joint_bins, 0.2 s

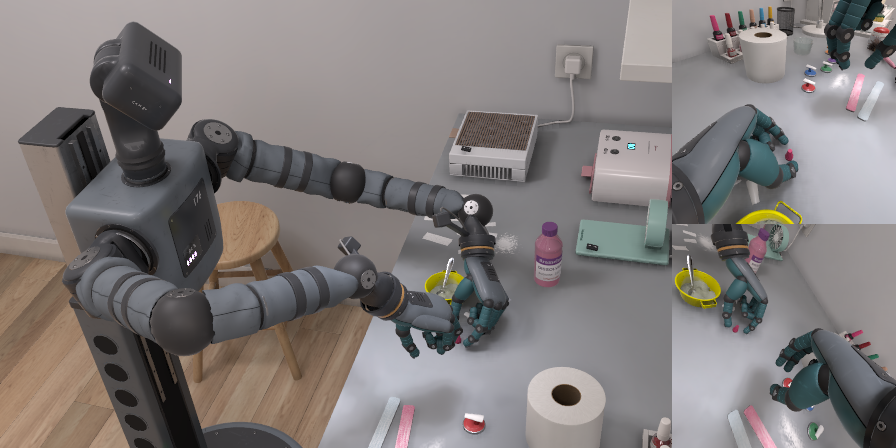R joints 112 32 -117 95 -92 40 -147, 518 -43 117, 0 1 -100, 82 57 0, 25, tips 15 27 125, 23 67 125, 6 67 125, -10 41 66, -21 39 60. L joints 58 27 -46 48 99 -71 -21, 542 94 18, -37 -49 -79, -81 59 1, 15, tips 15 -26 124, 15 -68 126, 7 -44 74, -10 -40 66, -21 -39 60. Torso joints 606. Camera 768 -909 1041, -32 74 -60, 94 32 -11

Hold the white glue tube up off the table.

128 128 128 128 129 129 128 68 128 128 128 128 128 128 128 128 128 128 128 128 128 128 128 136 134 120 137 133 127 138 50 128 128 128 128 128 128 128 128 128 128 128 128 128 128 128 127
